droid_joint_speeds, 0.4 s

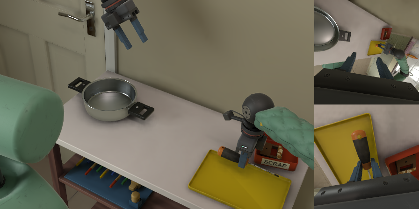R joints 101 55 -106 113 -87 80 -36, 714 -265 56, 0 2 -100, 100 5 0, 25. L joints -55 129 64 105 138 -60 -136, 752 161 317, 2 -60 -80, 4 -80 61, 60. Torso joints 546. Base. Camera -202 -455 972, 68 38 -62, 51 -86 4

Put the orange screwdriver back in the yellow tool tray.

[-0.03, 0.00, -0.01, 0.01, -0.06, -0.03, 0.02, 1.00, 0.00, 0.00, 0.00, 0.00, 0.00, 0.00, 0.00, 0.46, 0.000, 0.000, 0.000, 0.000]
